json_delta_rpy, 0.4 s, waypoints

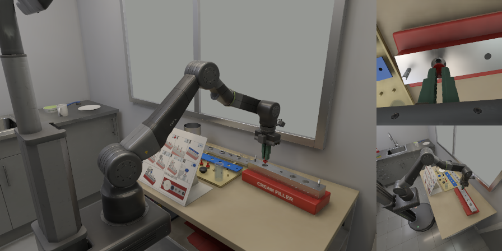R 707 -167 139, 0 0 -100, -15 -99 0, 7. Base. Camera -298 -728 665, 65 70 -32, 73 -69 -2

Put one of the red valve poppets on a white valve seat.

{"arm": {"position": {"x": -0.3, "y": 1.2, "z": -2.6}, "rotation": {"roll": -0.1, "pitch": 0.0, "yaw": 0.5}, "grip": 0.00}}
